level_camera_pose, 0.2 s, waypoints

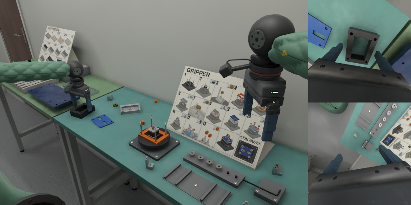R 235 334 516, 0 100 0, -3 0 100, 110. L -411 599 1145, 0 100 0, -85 0 52, 98. Camera 1487, -2 46 89, 100 5 0
R559583379500600500497500600110 L397650536500600500415500552098

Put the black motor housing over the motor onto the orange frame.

L397653536500600500415500552098
